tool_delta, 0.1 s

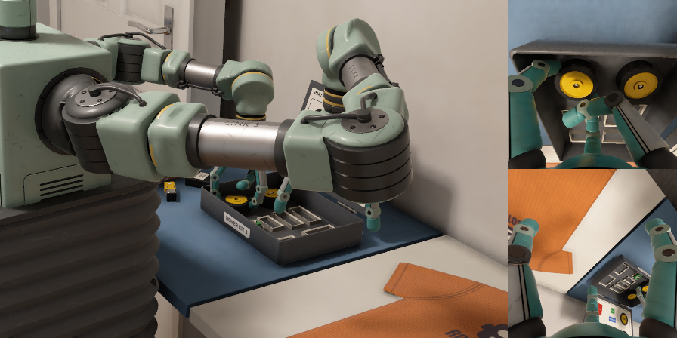R 152 513 1177, 0 100 0, -66 0 75, 142, tips 0 -82 147, 71 41 147, -71 41 147. L 26 681 1561, 1 100 0, 41 0 91, 53, tips 0 -28 102, 48 -25 147, -19 -9 148. Base. Camera 1494, 2 37 93, 100 -6 0

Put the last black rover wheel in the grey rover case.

R500500500500500500500i500500500 L500500502500500500485t500500499i487505499m514499495
